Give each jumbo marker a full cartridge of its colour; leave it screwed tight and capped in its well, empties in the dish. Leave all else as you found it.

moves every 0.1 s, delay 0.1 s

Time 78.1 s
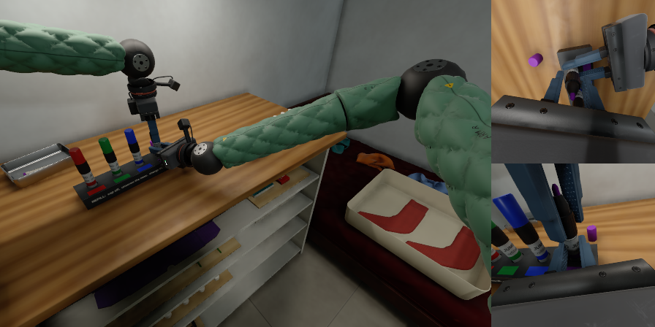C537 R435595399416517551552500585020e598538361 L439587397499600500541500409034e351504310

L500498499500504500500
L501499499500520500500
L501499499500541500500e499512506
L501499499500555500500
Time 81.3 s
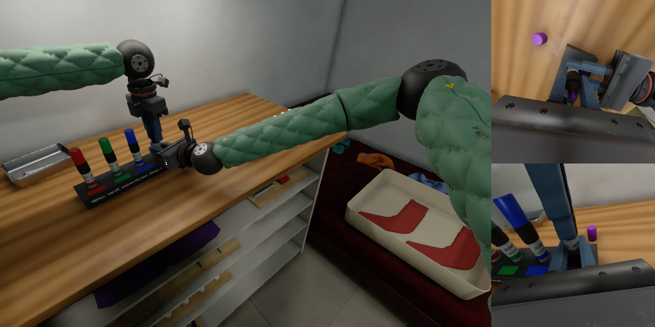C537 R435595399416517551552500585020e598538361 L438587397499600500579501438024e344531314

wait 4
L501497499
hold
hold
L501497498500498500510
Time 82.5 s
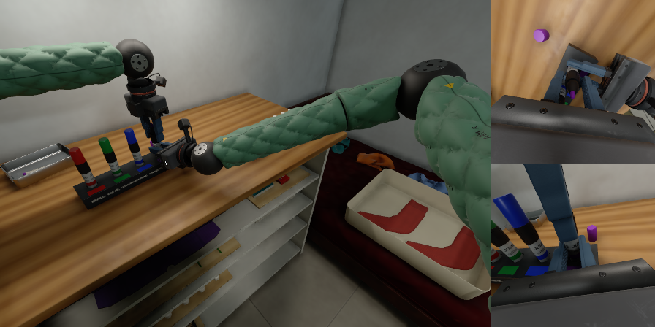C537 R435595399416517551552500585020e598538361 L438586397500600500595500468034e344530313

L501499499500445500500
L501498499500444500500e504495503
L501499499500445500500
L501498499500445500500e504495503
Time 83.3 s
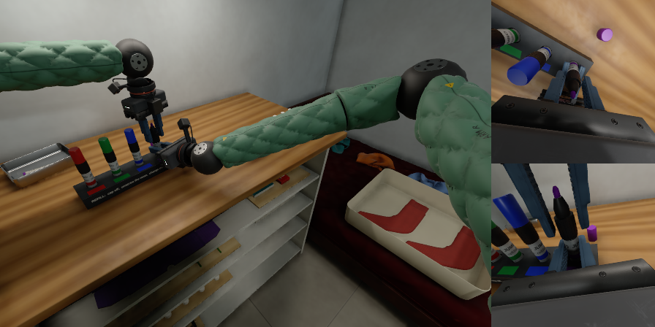C537 R435595399416518551552500585020e598537361 L438586397500600500538500593034e344524313

L501499499500444500500
L501498499500445500500e504495503
L501498499500445500500
L501498500500446500500e506493504
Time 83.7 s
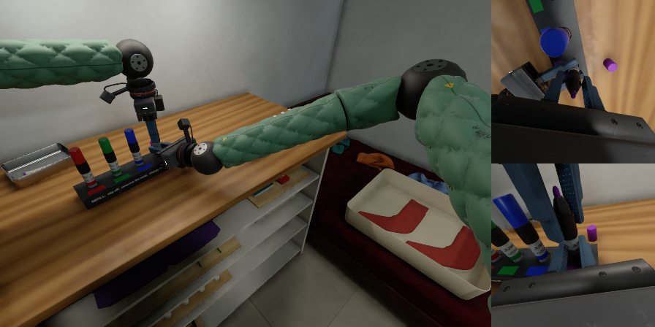C537 R435595399416517551552500585020e598537361 L438586397500600500450500587034e345521312

L501499499500445500500
L501498499500443500500e506493504
L501498499500442500500
L501498499500441500500e506491503
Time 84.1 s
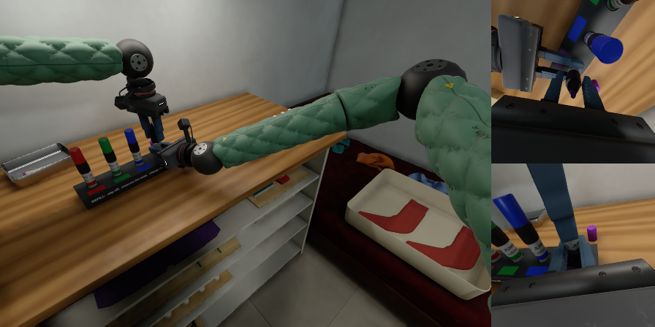C537 R435595399416517551552500585020e598538361 L438587397500600500402500522034e346517311

L501498499500442500500
L501498499500442500500e507492504
L501499499500443500500
L501498499500442500500e507492504
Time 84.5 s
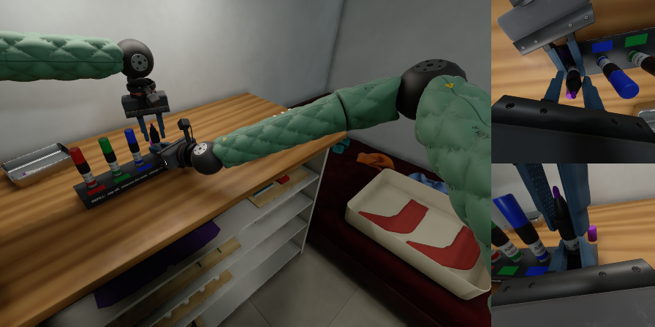C537 R435595399416517551552500585020e598537361 L438587397500600500413500451034e347514311

L501498499500441500500
L501497499500442500500e507490503
L500499499500442500500
L501498499500443500500e508490504
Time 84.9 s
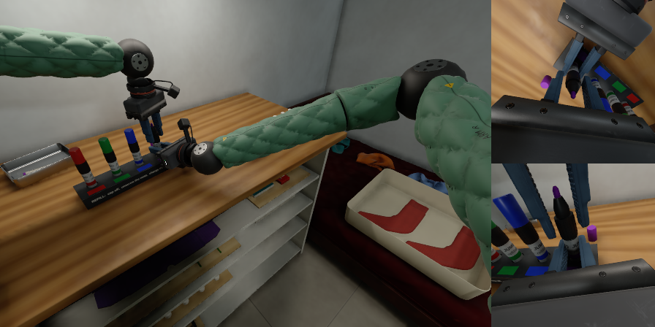C537 R435595399416517551552500585020e598538361 L438586397500600500490500400034e349508310

L501499499500446500500
L501498499500465500500
L500498499500488500500
hold
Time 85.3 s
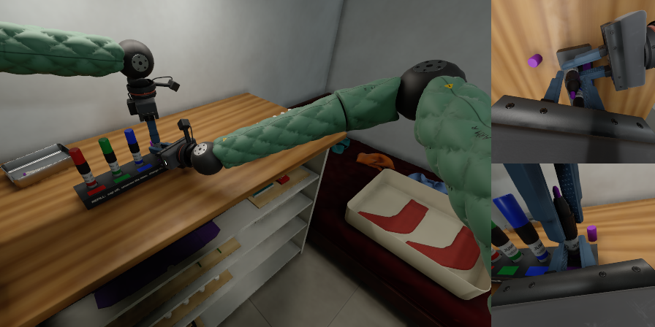C537 R435596399416517551552500585020e598538361 L438587397500600500540500408034e350506310

L501498499
L501499499500500501466
L502499499500502501500
L502498499501507500500
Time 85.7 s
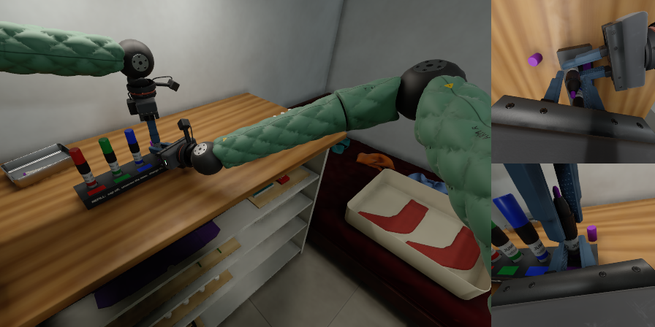C537 R435596399416517551552500585020e598538361 L438587397499600500540500408032e350505310

L501498499501526500500e501507505
L501498499500546500500
L501498499500556500500e499513506
L501498499500557500500
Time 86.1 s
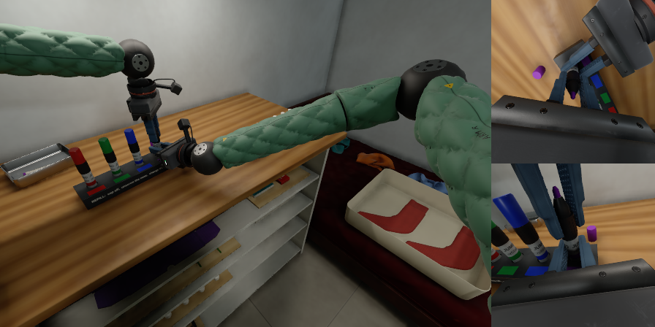C537 R435595399416518552552500585020e598537361 L438587397500600500485500401024e349508310

L501498499500558500500e498514506
L501498499500558500500
L501498499500558499500e499514506
L501498499500559499500
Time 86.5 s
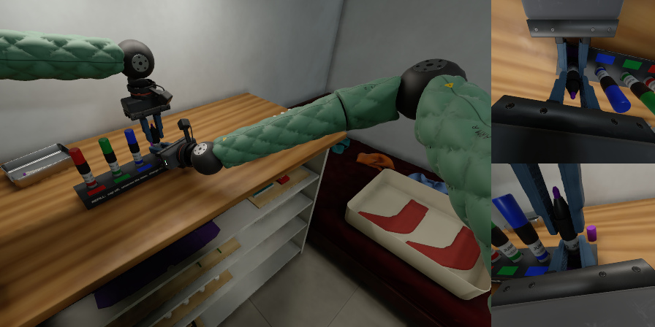C537 R435595399416518552552500585020e598537361 L438587397500600500416500446024e347513311

L502498500500558499500e500513506
L502498500500557499500
L502498500500558499500e500512506
L502498499500558499500
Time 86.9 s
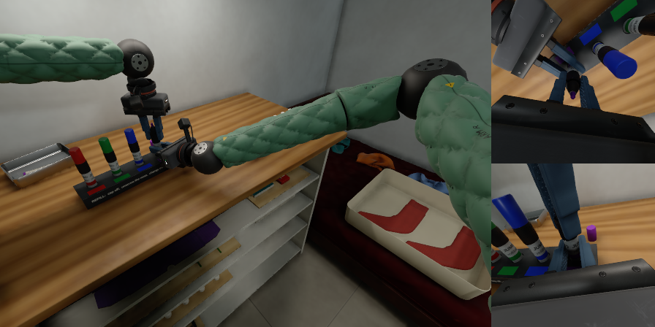C537 R435595399416518552552501585020e598537361 L438587397500600500404500527024e346518312

L502498499500558499500e500511505
L502498499500558499500
L503498499500558499500e501512506
L503498499500558499500e502510506
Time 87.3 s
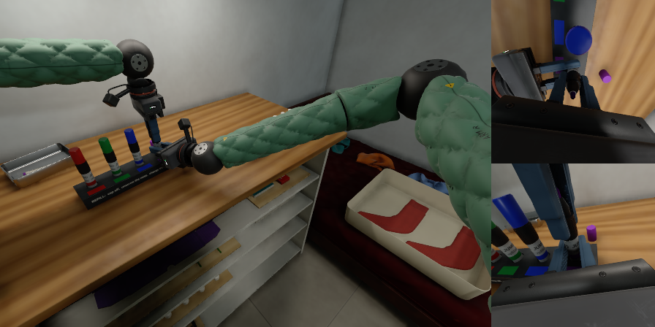C537 R435595399416518551552501585020e598537361 L438587397500600500448500585024e345520312

L503498499500557499500
L503498499500558499500e502510506
L502498499500559499500
L502498499500558500500e502510506
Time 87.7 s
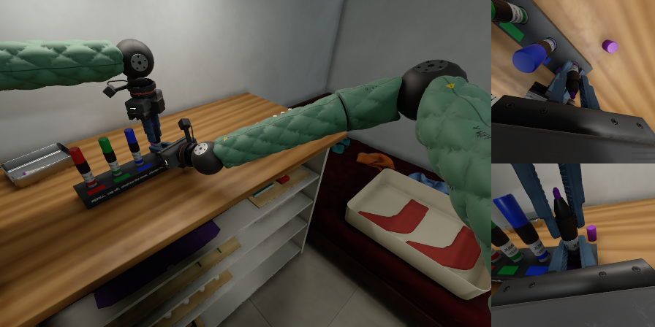C537 R435595399416517551552500585020e598538361 L438587397500600500529500596024e345523312

L502498499500557500500
L502498498500556500500e502507505
L502498498499556500500
L502498498499555500500e502507505
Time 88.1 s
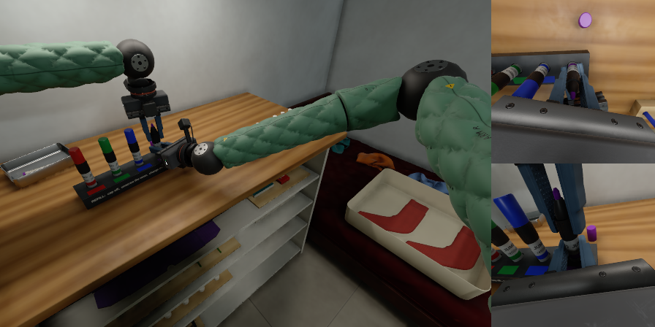C537 R435595399416517551552500585020e598538361 L438587397499600500594501534024e344527313

L501498498500555499500
L501498498500556499500e501509504
L501498499500555500500
L502498499500545500500
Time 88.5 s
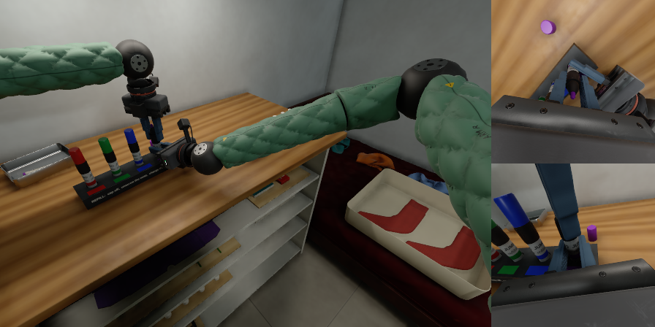C537 R435595399416517551552500585020e598537361 L438587397500600500590500456024e344530313

L502498499500524500500
L501498499500507500500
hold
hold
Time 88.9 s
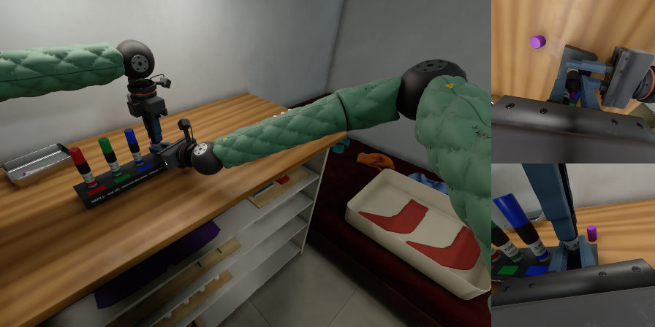C537 R435595399416517551552500585020e598538361 L438587397500600500578500437024e344531314

L501498498500498500510e503499503
L501498498500492500500e503498503
L501498498500474500500
L501498499500455500500e504498504
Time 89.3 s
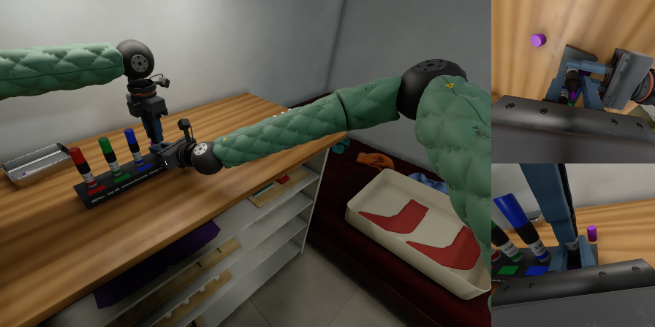C537 R435595399416517551552500585020e598538361 L438587397500600500583500444034e344530314

L501498499500445500500
L501498499500445500500e505495504
L501499499500444500500
L501498499500443500500e504495503
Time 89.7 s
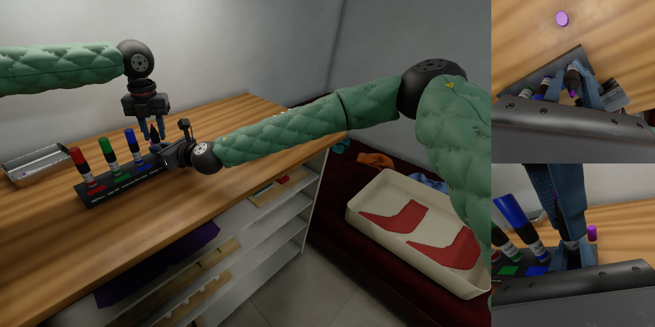C537 R435595399416518551552500585020e598537361 L438587397500600500598500519034e344528313

L501498499500445500500
L501498499500444500500e504495503
L501499499500443500500
L501497500500444500500e504495503
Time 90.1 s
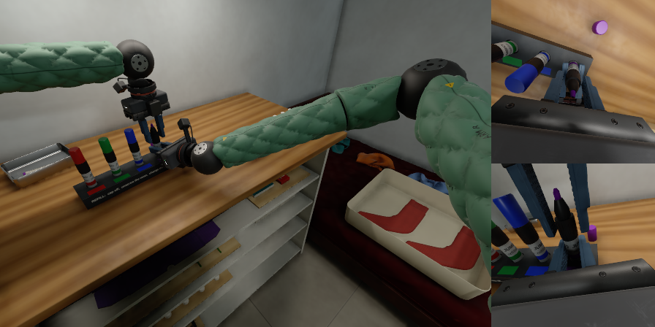C537 R435595399416518551552500585020e598537361 L439587397500600500544500590034e345525313

L501498499500444500500
L501498499500444500500e504495503
L501499499500444500500
L501498499500444500500e505493503
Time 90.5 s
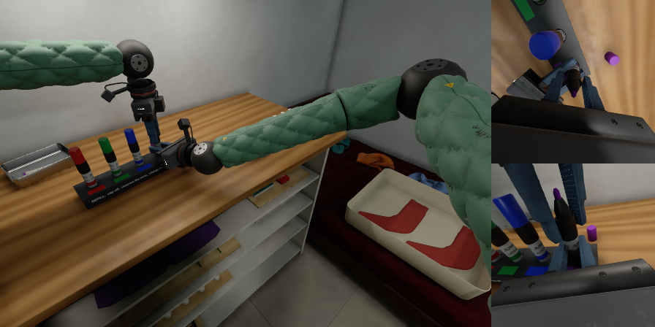C537 R435595399416518551552500585020e598537361 L439587397500600500466500594034e345522312

L501498499500451500500
L501498499500473500500
hold
hold
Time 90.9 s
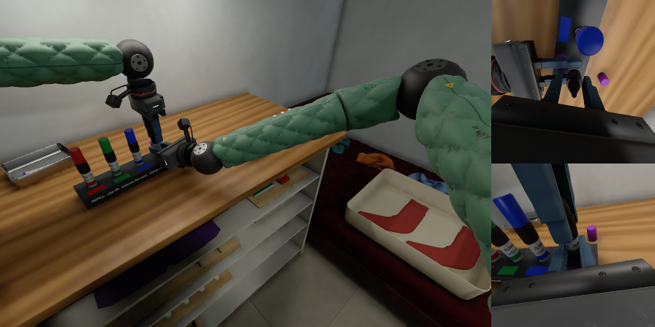C537 R435595399416518551552500585020e598537361 L439587397501600500428500570034e345520312

L501498499500500500500
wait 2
L500498500500502501466
L500498500500507501500
L501498499500523500500e502503504
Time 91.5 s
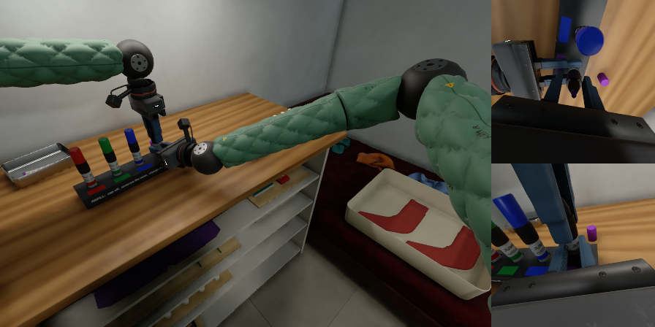C537 R435595399416518551552500585020e598537361 L438587397500600500429500570034e345520312

L501498499500539500500
L501498499500548500500
L501498499500549500500e501510505
L501498499500549500500
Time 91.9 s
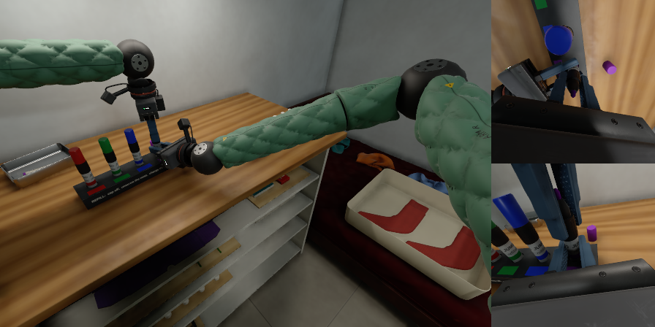C537 R435595399416518551552500585020e598537361 L438587397500600500470500595024e345522312

L501498499500548500500e501509505
L501498499500550500500
L501498499500549500500e501507504
L501498499500549499500
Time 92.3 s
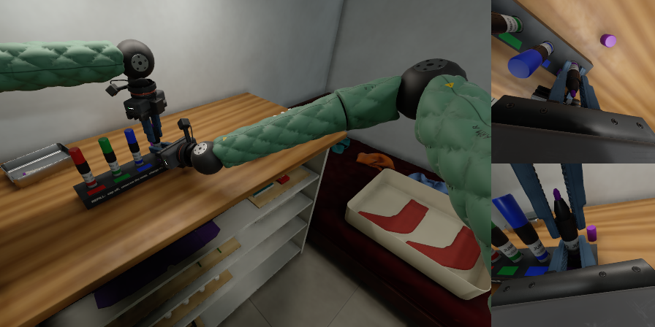C537 R435595399416518551552500585020e598537361 L438587397500600499540501592024e345525313

L501498499500548499500e501508504
L501498499500542500500
L501498499501538500500
L501499499501535500500e502506504
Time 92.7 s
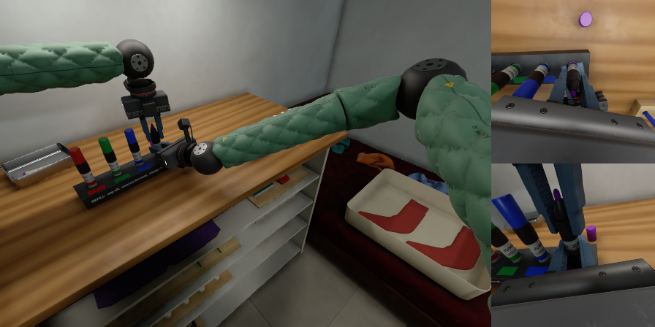C537 R435595399417517553554500584021e597537361 L438587397500600500591500542024e344528313

L501499499500533500500
L501499499500522500500
hold
hold
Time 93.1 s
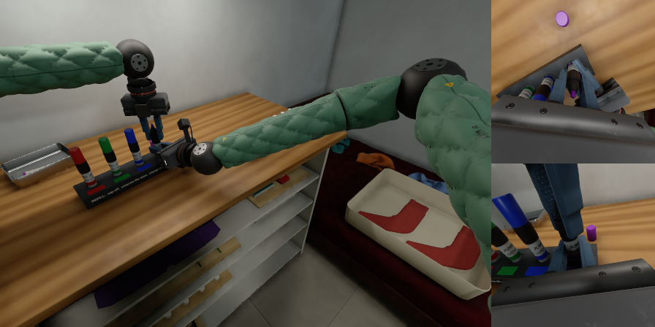C537 R435595399416517552553500585021e598537361 L438587397500600500600500506023e344528313

hold
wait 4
L501500500500500500517
hold
hold
